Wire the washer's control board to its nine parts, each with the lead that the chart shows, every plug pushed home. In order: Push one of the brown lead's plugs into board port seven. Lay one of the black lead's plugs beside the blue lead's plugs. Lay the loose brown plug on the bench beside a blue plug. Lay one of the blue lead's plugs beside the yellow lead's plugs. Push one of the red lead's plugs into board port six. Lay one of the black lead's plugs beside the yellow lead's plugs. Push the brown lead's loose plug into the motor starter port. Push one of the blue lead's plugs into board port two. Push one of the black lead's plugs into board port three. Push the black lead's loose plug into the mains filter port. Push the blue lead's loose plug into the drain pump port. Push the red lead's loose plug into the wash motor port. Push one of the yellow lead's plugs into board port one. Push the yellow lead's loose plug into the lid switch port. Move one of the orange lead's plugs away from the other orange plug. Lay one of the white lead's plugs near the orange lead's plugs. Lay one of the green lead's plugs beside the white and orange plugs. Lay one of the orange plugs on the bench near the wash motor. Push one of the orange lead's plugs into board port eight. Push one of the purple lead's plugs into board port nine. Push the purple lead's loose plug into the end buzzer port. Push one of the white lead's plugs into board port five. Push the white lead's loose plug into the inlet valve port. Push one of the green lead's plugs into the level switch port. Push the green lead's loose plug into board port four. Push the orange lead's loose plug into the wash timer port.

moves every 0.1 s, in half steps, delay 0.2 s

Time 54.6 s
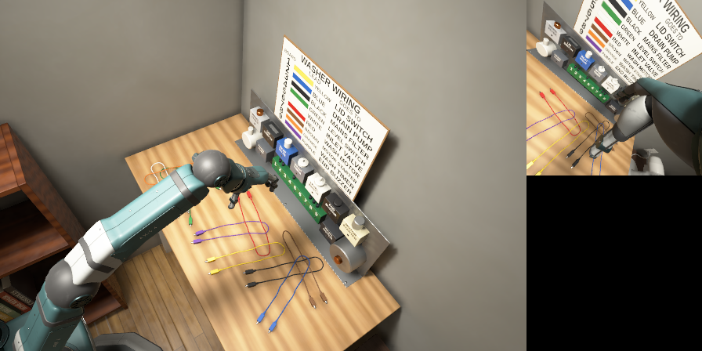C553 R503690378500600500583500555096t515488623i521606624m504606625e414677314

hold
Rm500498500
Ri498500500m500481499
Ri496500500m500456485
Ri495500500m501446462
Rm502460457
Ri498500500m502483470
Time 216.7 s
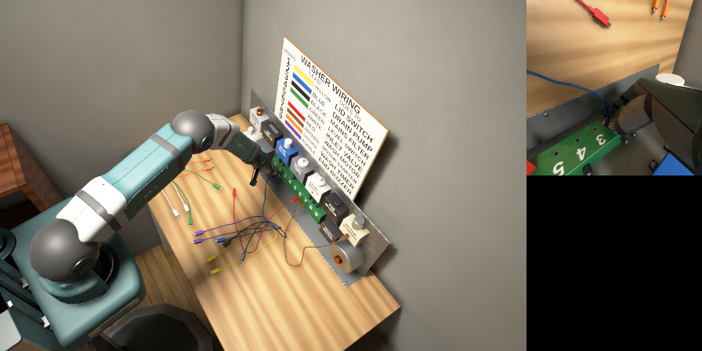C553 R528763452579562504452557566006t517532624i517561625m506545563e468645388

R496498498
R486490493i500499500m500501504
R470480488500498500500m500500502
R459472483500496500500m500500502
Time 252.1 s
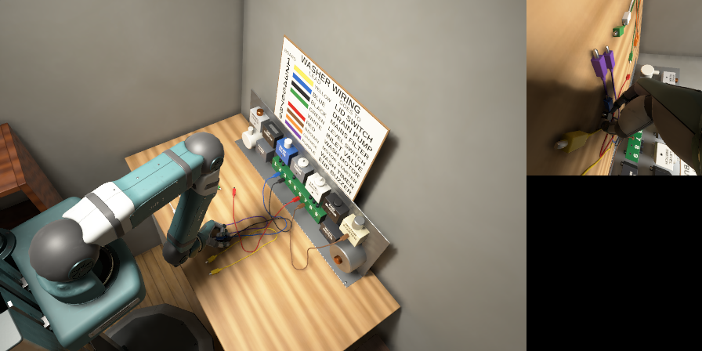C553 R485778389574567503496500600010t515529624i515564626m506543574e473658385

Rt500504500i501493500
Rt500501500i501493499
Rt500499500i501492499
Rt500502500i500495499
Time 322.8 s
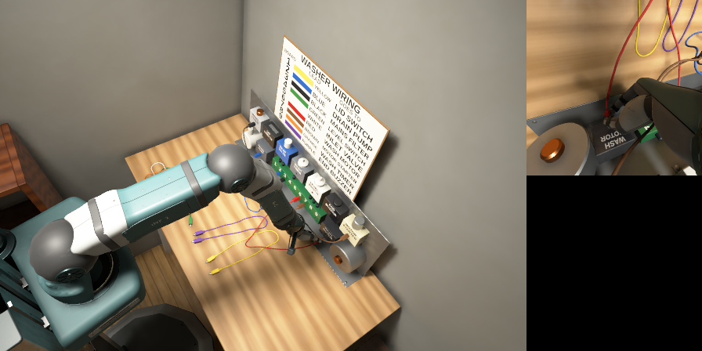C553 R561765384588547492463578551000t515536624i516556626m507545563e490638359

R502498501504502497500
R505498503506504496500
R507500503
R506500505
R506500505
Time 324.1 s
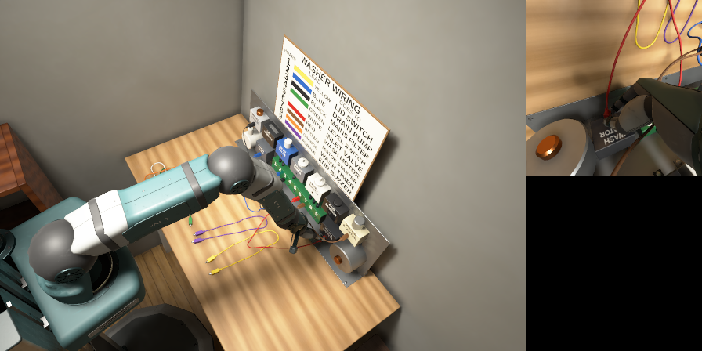C553 R564765386588546491466577554000t516536624i517556626m507545563e491640359

R522496510
hold
hold
hold
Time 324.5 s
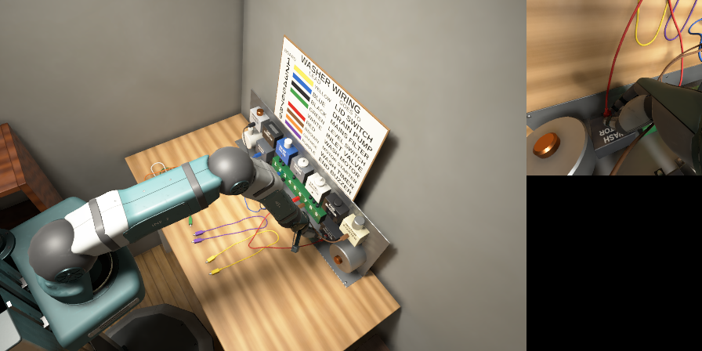C553 R565764387588546491465577554000t516536624i517557626m507545563e491641359

R508498502
R502498501500500500500t501519493i503479491
R502500501t501506498i501492498
R502500501t500499500i500501500
Rt501497500i500503500
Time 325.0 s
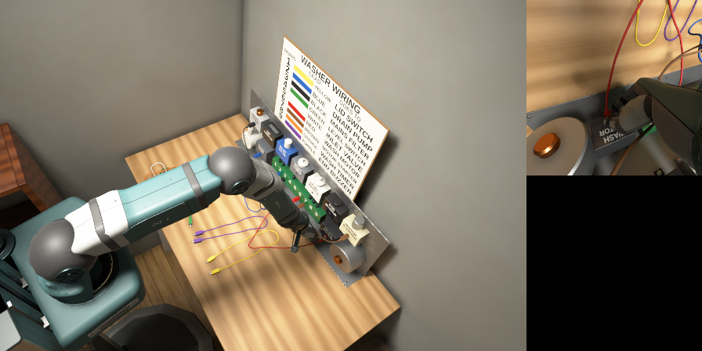C553 R565764387588546491465577554000t516536624i517557626m507545563e491640359

Rt500496500i499504500
Rt500493500i499508499m500500502
Rt500495500i499506499m500499507
Rt499498500i499503499m499500505
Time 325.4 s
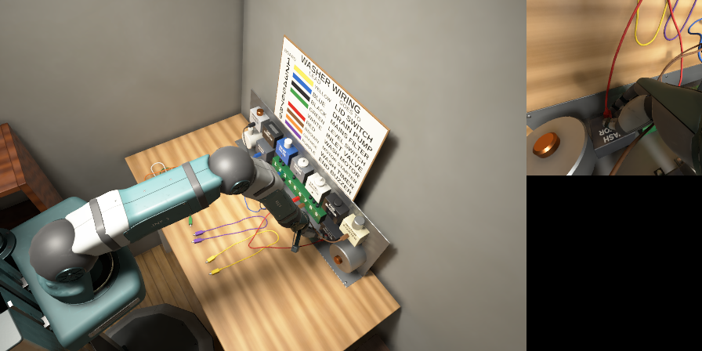C553 R566764387588546491465577554005t516533624i516560626m507545563e491640359

R496498498m499500503
R483492494m500500502
R467484491i500499500m500500502
R456480486500498500500m500500502
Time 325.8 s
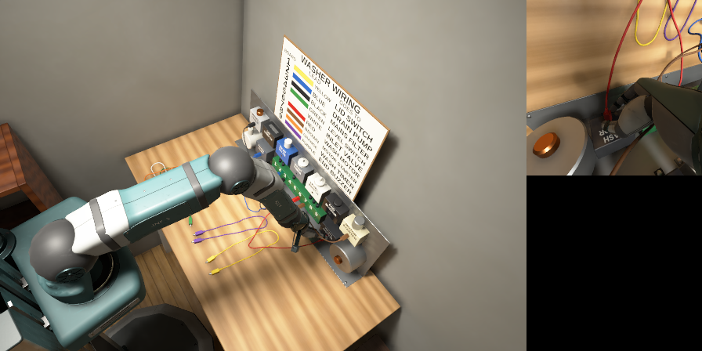C553 R565764387588546491465577554011t515529624i515565625m506544569e490639359

R451478477m500500502
R442476464500500500500m500500502
R431474450500504500500m500500502
R421472443502506501500m500500502
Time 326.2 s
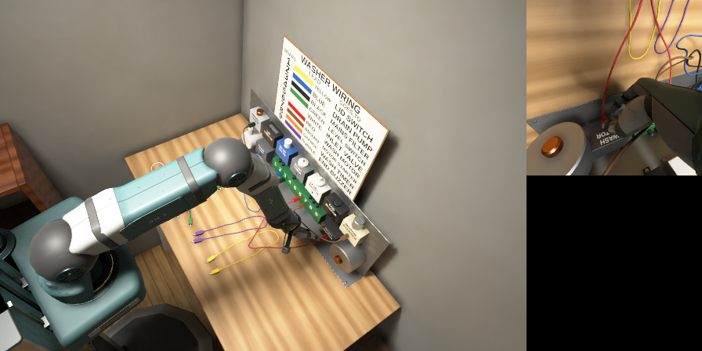C553 R557761384588546492465577553011t515529624i515565625m506544571e489633359

R418470444504508500500
R414468453512514499500m500500501
R411468465521522499500t500497500i500503500
R405466482531530499500
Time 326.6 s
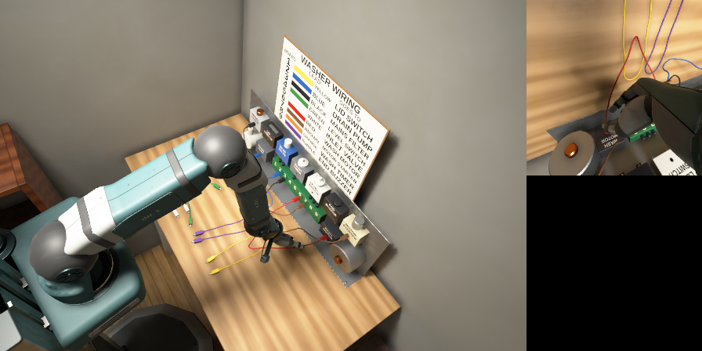C553 R538754372588546489468576557011t515529624i515565625m507544574e485619356

R403464494539534501500
R403466503546536502500
R407472505549536503500
R416480514552534507500
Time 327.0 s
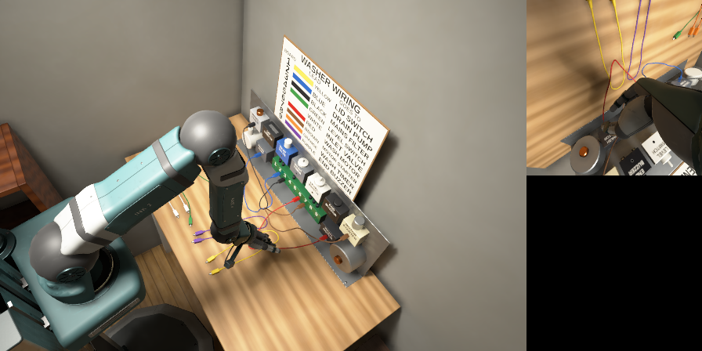C553 R518747369585550481483560578015t515526624i515567625m506544574e479612358

R428488521554532508500
R425500522557530511500
R418514515554526512500
R424532502540516510500
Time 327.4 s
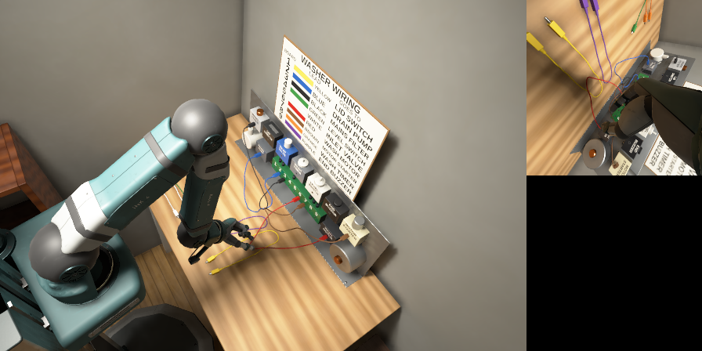C553 R502743371578559481500530595015t515526624i515568625m506544574e477613363

R435544492526508506500
R454542485
R471532486
R486518491
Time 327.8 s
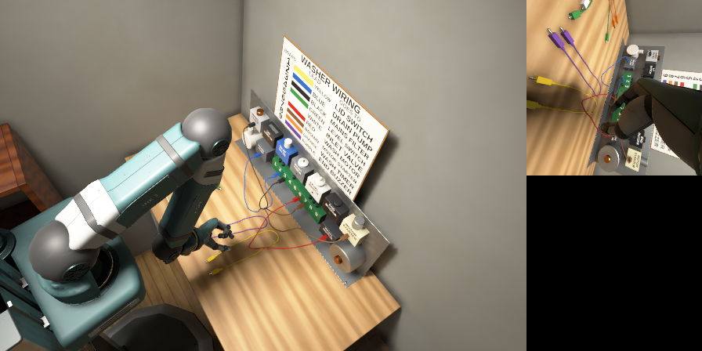C553 R487749371572569490512502599015t515526624i515568625m506544574e479629372

R495506497500500500500
hold
hold
hold
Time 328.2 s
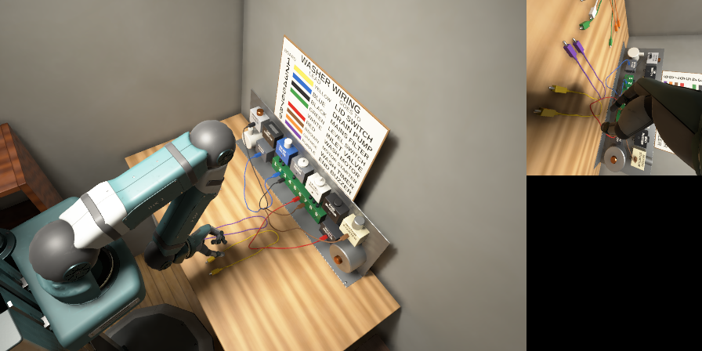C553 R483753370571569491512500599015t515526624i515568625m506544574e480637374

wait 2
R494516493t500494500i499506500
R486532482
R480550473499502497500i500505500
R476560467500502496500
R476564467500502496500
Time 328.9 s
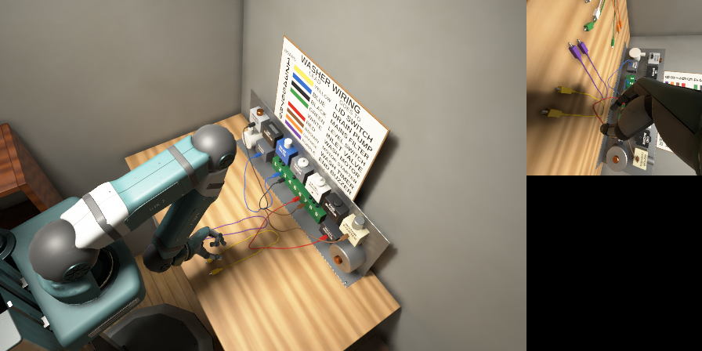C553 R482756368571569491513500599021t515522624i515572625m506544574e481643375

R478562472
R486556482
R493550492501500498500
R499538497
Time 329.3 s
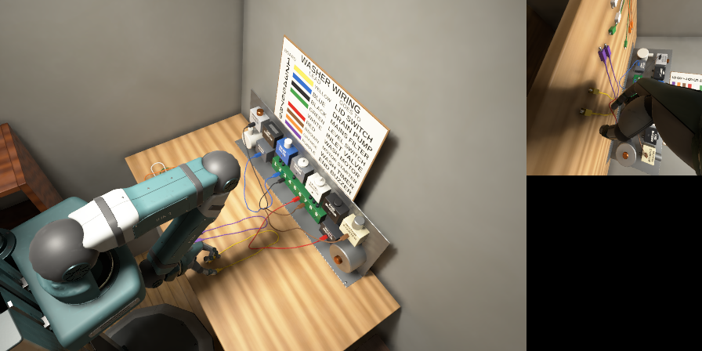C553 R477769362573567490514500599024t515520624i515574625m506544574e483663374

R500528500
R500516500499500502500
hold
hold
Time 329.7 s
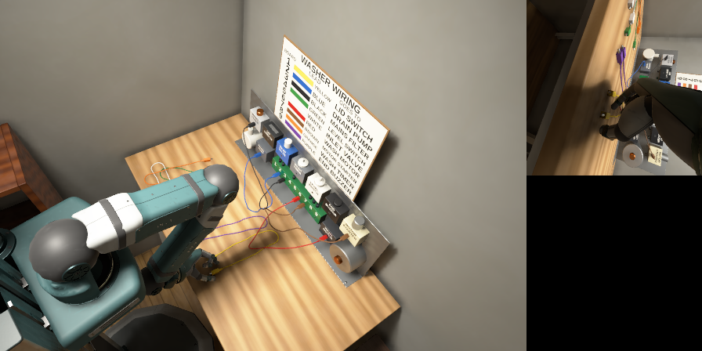C553 R476777361574566490514500599024t515520624i515574625m506544574e482672372

Rt501505500i500495500
hold
Ri500495500
Rt500504500i500495500
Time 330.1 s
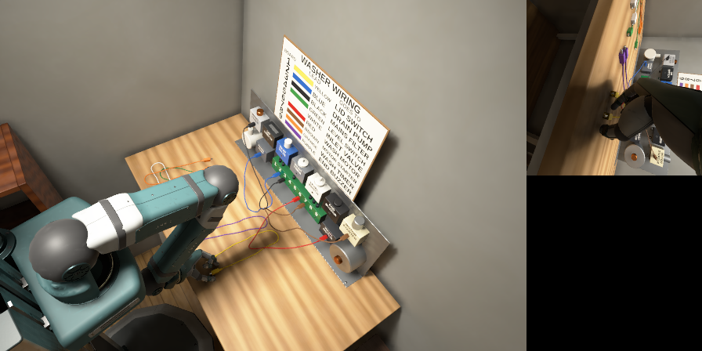C553 R476778361573567489514500599020t515522624i515572625m506544574e482673372

Ri500495500
Rt500503500i500495500
Rt500503500i500495500
Rt500504500i500495500
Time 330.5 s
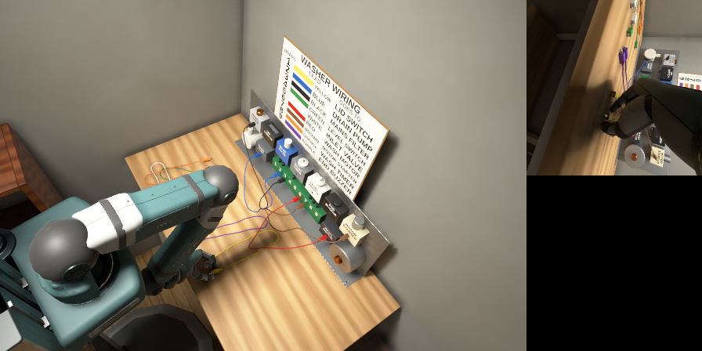C553 R476778361573567489514500599013t515527624i515566625m506544574e482673372

Ri500495500
Rt500504500i501495500
Rt500504500i501494500
Rt499500500i500498499
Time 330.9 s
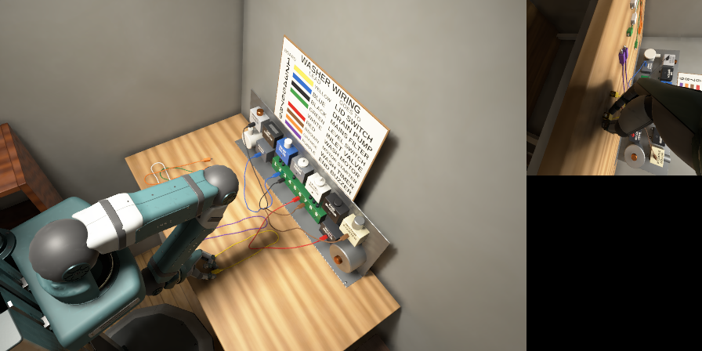C553 R476778361573567489514500599007t516530624i516560626m506544574e482673372

Rt500505498i501493497m500500499
Rt501512496i502488495m500500497
Rt502516495i503486495
Ri502487495m500500497
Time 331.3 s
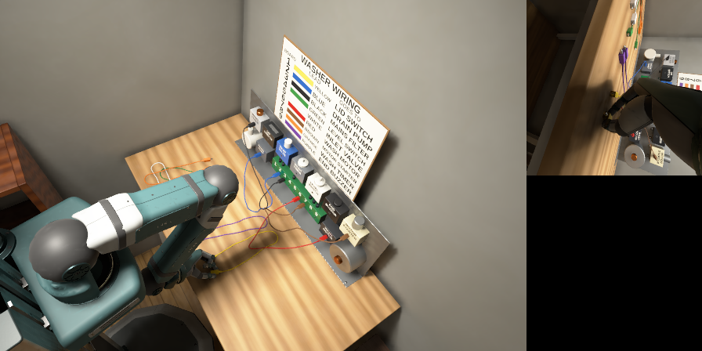C553 R476778361573567489514500599003t515532624i516556625m507544573e482673372

Rt501513496m500500497
Rm500500497
Rm500500497
Rm500500497
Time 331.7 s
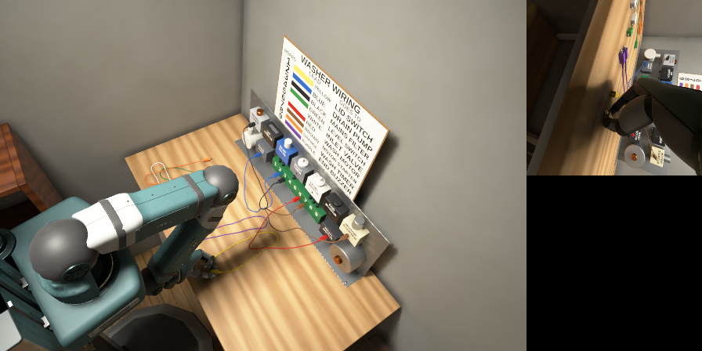C553 R476778361573567489514500599001t516534624i516556625m507544569e482673372

hold
R500496500498500499500m500500497
R505482498489494499500
R512470497478490501500
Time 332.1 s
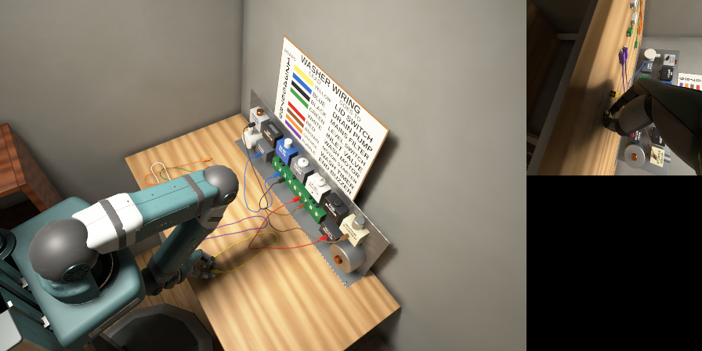C553 R476778361574567489514500599001t516534624i516556625m507544566e482672373

R519470498465482499500m500501498
R522476495455474501500
R525482494448470502500
R528486493447466504500
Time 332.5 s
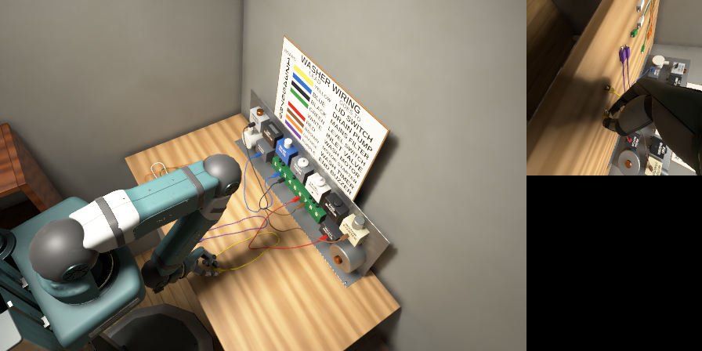C553 R479773360575564484504519598002t516534624i516556625m507545563e484662373

R529488494448464507500
R530490492451462510500
R532490493453460511500
R536492490454458514500
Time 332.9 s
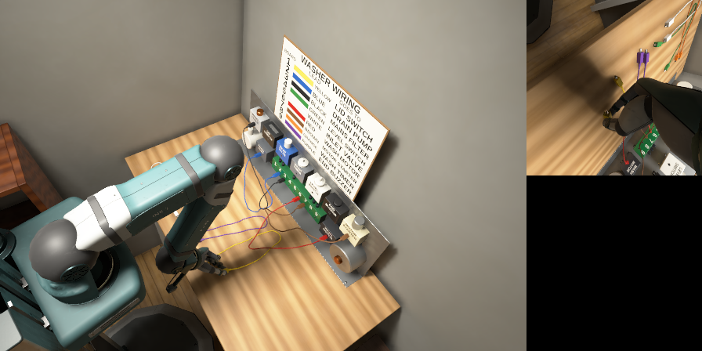C553 R485770358578560481476556579002t516534624i516556625m507545563e485640369

R539498487457456517500
R545504484459456521500
R551508482463454522500
R553510481466454526500
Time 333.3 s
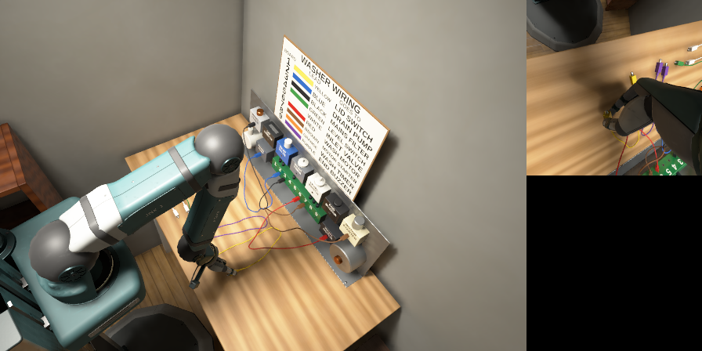C553 R492769357577562486452571551002t516534624i516556625m507545563e485630364

R554512479471452528500
R554510479477454531500
R544512472483460532500
R532514464489468528500
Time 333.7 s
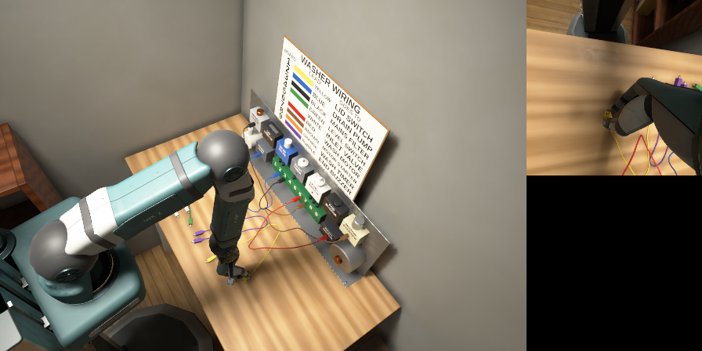C553 R502771353568574496427567513002t516534624i516556625m507545563e487625356

R514516460493482519500
R502514463498494510500
R497508479
Rt502510497i502490496
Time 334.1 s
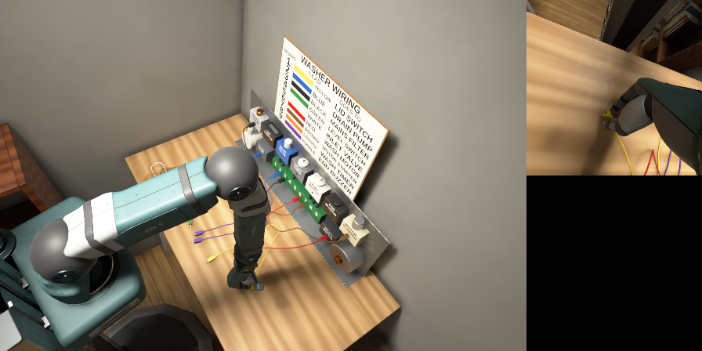C553 R507775345554584502416554493002t516534624i516556625m507545563e492628346

R499500502500502500500t500503499i500497499
Rt500499500i500501500
Rt499497500i500503500
Rt500496500i500503500
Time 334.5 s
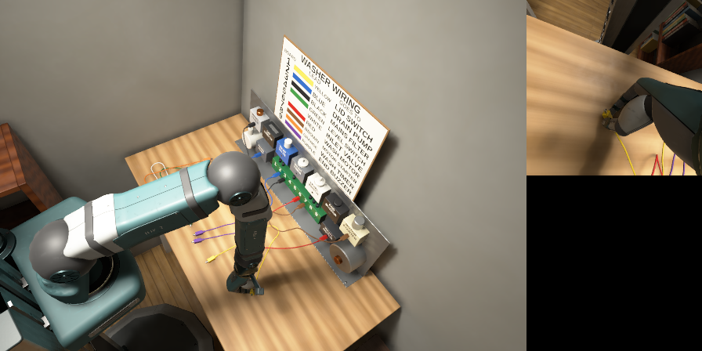C553 R507775344553585502416553493003t516533624i516557625m507545563e493628346

hold
Rt499499500i499504500m500500502
Ri499504500m500501504
Rm500500505
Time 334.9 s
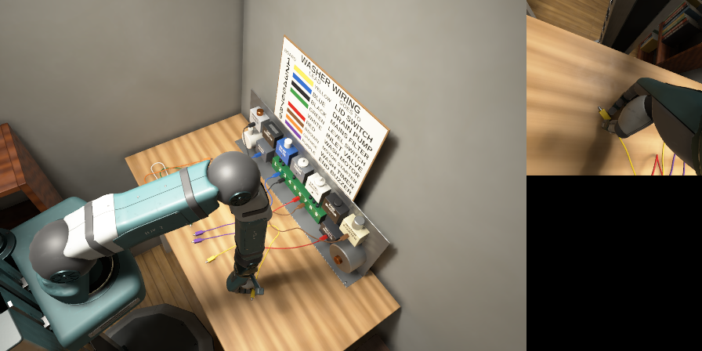C553 R507775344553584502416553493008t516530624i516561625m507545563e493628346

Rt500499500i500502500m500498507
Rm499498506
Rt500499501m499500502
Rm500500502
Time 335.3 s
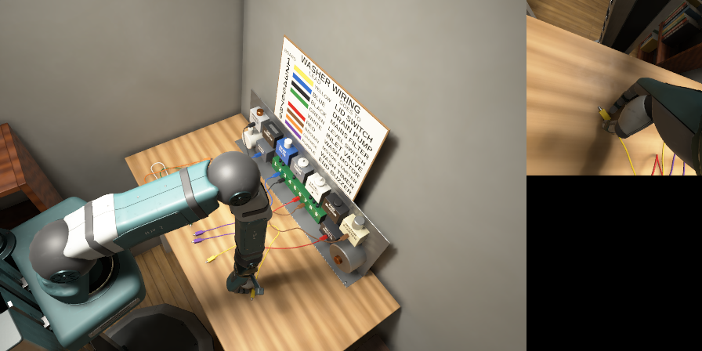C553 R507775344553584502416553494010t515530624i515564625m507544570e493628346

R500496500t500497500i500503500m500500502
R500480500500506500500t500497500m500500502
R498466499500514496500m500500502
R497472501500532491500
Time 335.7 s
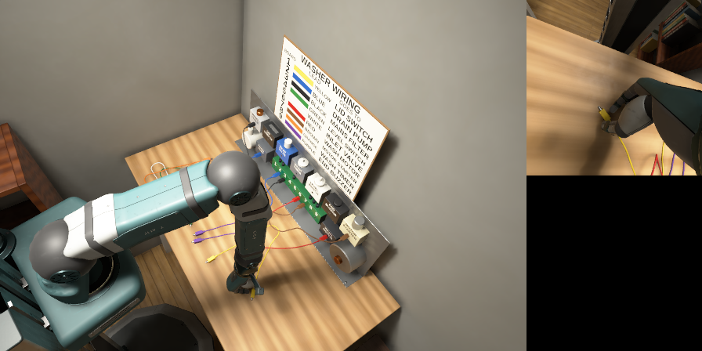C553 R507774344554584501416554495013t515527624i516567625m506544573e492626346

R497486501501550487500
R499494502502560486500
R499496502505564485500
R499496502507564486500
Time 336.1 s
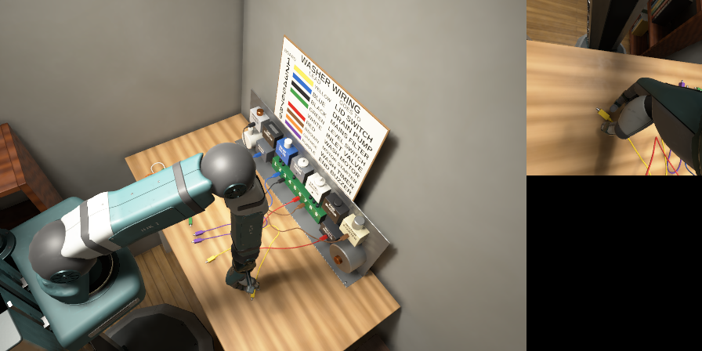C553 R507769344558580484423560521015t515526624i516567625m506543574e490623347

R499494502509564486500
R500494500510566487500
R500494500512566488500
R503494499514566489500
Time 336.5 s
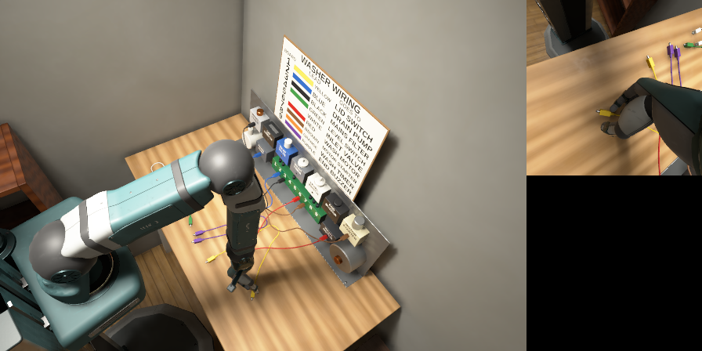C553 R506768343554576464444564553015t515526624i516567625m506543574e490622347

R503494499516564490500
R503494499516564490500
R503494499518564491500
R503494499519564491500
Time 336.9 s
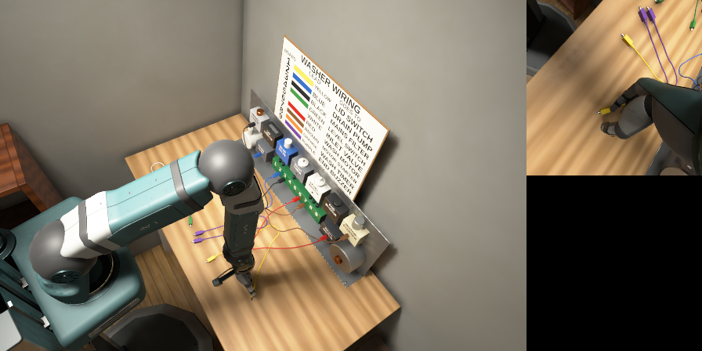C553 R506767342539577450481560578015t515526624i516567625m506543574e489621346

R504494497519564491500
R502492496522562491500
R502492496522562491500
R503494495524562491500
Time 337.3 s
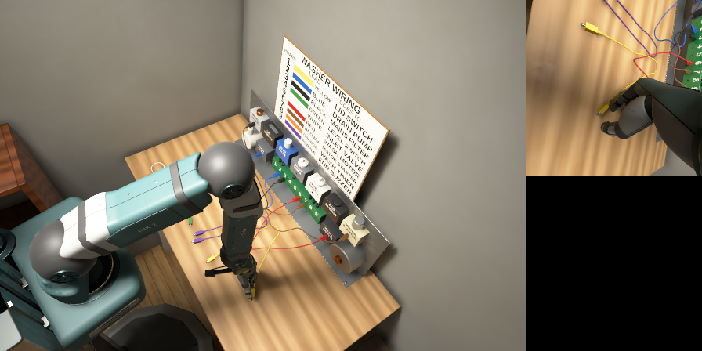C553 R506766342517584448529546584015t515526624i516567625m506543574e490619343

R503494493526562492500
R503492493526562492500
R502492492528560493500
R500494491528560491500
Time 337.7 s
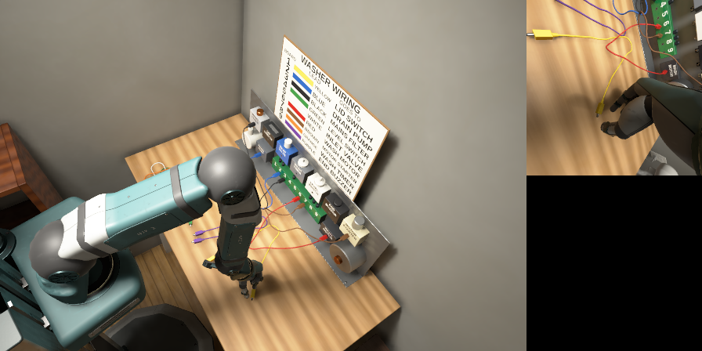C553 R506765341501592460566529569015t515526624i516567625m506543574e490619340

R500494491530560492500
R500494491531558490500
R500494491533558491500
R498496490535558492500
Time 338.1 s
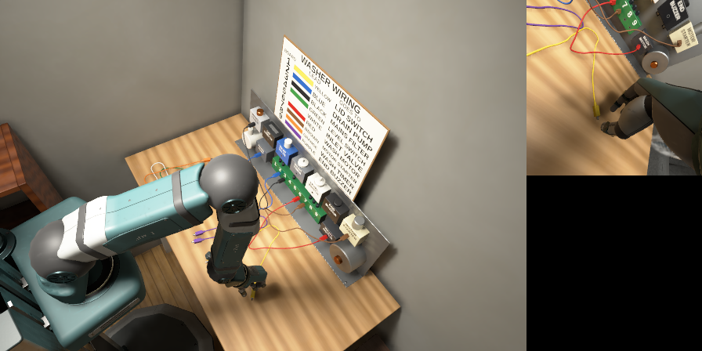C553 R506764340494598479589515543015t515526624i516567625m506543574e491619337

R499496488535556492500
R496496489536556490500
R496496489537554491500
R496496489537550491500
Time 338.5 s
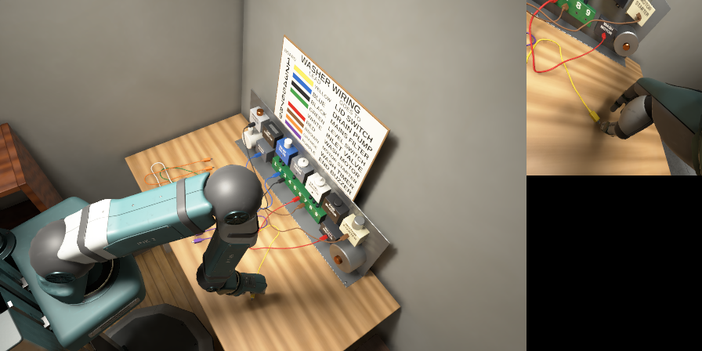C553 R506763339497600507600503505015t515526624i516567625m506543574e493622333

R496498489536546490500
R497498492528536491500
R496500494520524494500
R499500497510512498500
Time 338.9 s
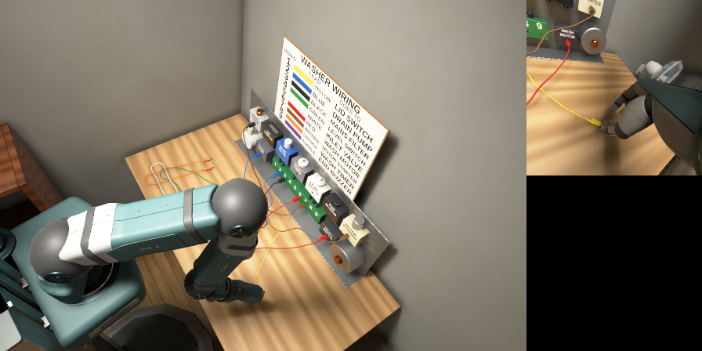C553 R505762338512594533595500467015t515526624i516567625m506543574e496629330

R498500499
hold
R500500500500500500500
hold
hold
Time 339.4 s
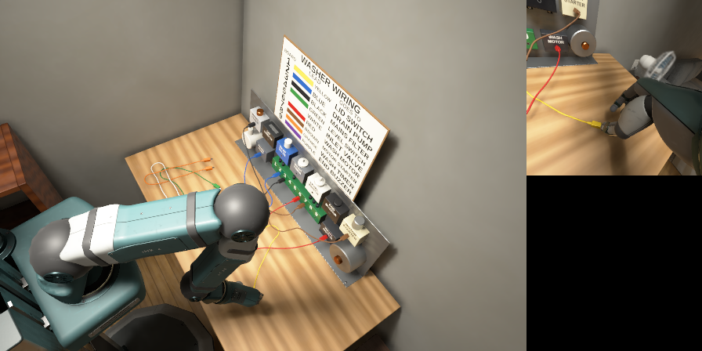C553 R505761338514592536593500462015t515526624i516567625m506543574e497630329

hold
R505512509497494501500
R511526519495488502500
R515538525493486501500
R516544523493486501500
R510546516
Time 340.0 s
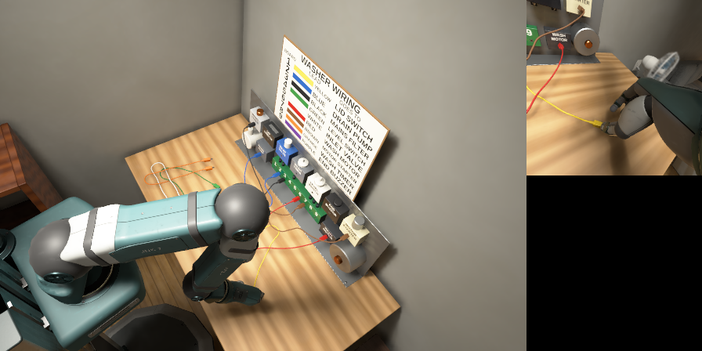C553 R506764340512593535594500466015t515526624i516567625m506543574e497632331

R503544508
R499536502500498500500
R500524500
R501512498500500500500
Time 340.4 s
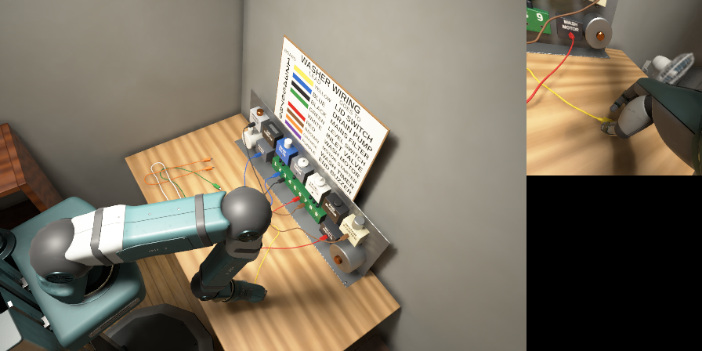C553 R508775343510594533596500472015t515526624i516567625m506543574e499642334

hold
hold
R498500499t500506500i499496500
hold
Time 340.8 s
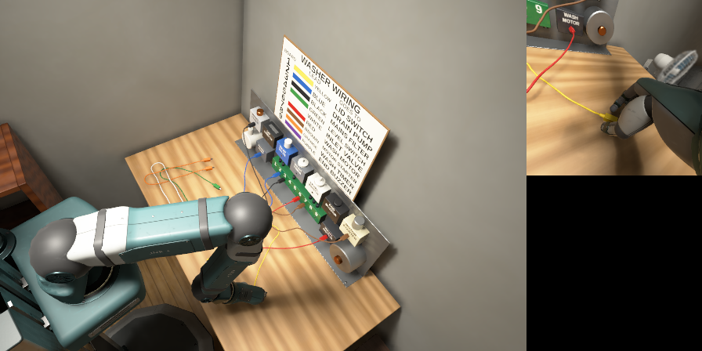C553 R508777343510594533596500472015t515526624i516567625m506543574e499644334

R500500500i500496500
Rt500504500i500496500
Rt500504500i500496500
Rt500504500i501496500
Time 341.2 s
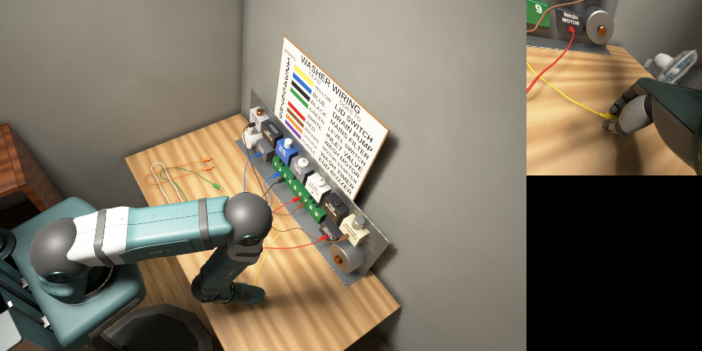C553 R508777343510594533596500472006t515532624i515563625m506543574e499644334

Rt500504500i501495500
Rt500505500
Rt500504499i500497499
Rt501509497i501491497m500500497
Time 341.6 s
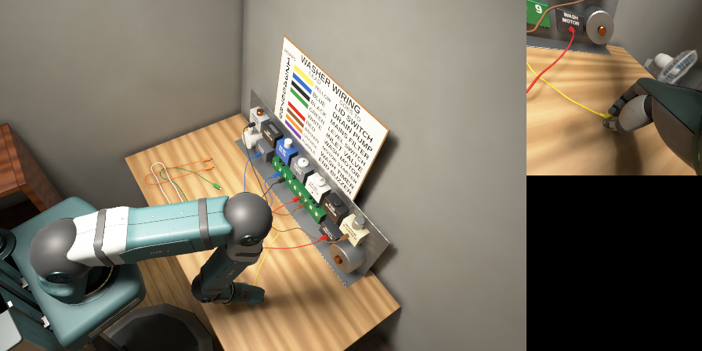C553 R508777343510594533596500472001t515535625i516559626m506543574e499644334

Rt501514494i502486494
Rt501515494i502486494m500500497
Rt502516494i503485494m500500497
Rm500500497
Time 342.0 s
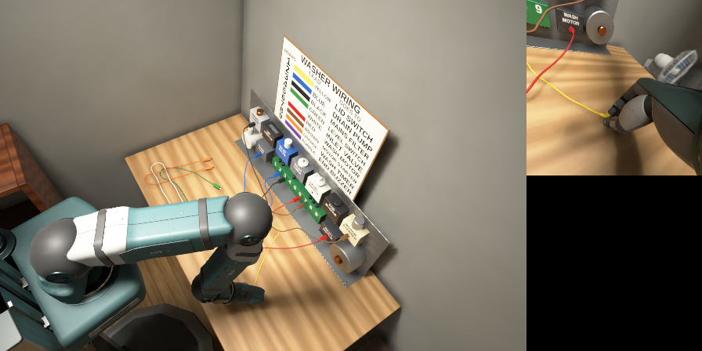C553 R508777343510594533596500472000t515536624i516558625m506544572e499644334

Rm500500497
Rm500500497
hold
Rm500500497
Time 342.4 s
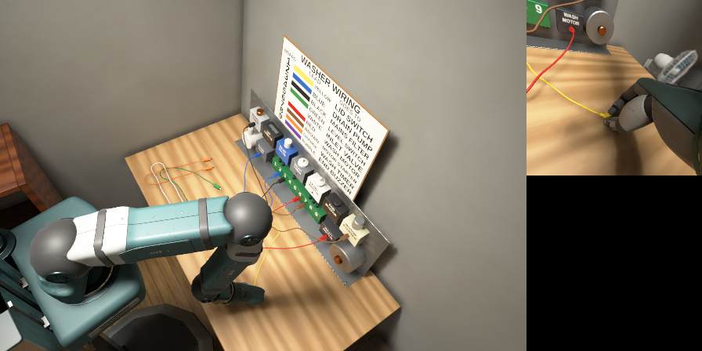C553 R508777343510594533596500472000t515537624i517558625m507544567e499644334

hold
Rt502514496i501487496m500500497
R500500500495494502500t502512497i501489497m500501498
R502500501490488502500t502510497i501491497m500501498
R503500504483480503500t501508497i501492497
R505500504479474503500
